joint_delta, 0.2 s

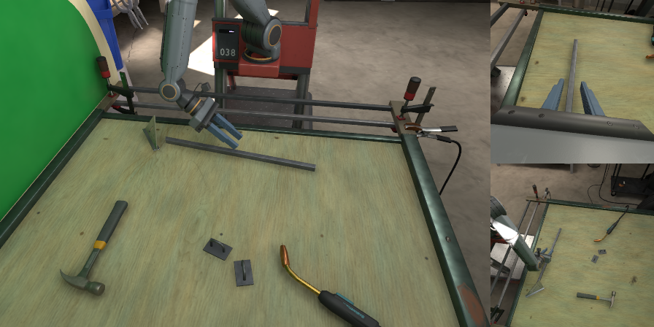R joints 34 34 127 53 62 19, 557 -39 69, 11 78 -62, 99 -14 0, 42. Torso joints 217. Camera 1440 112 793, -73 -10 -68, -14 99 0

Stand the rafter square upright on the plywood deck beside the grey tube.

R540444508477533532500
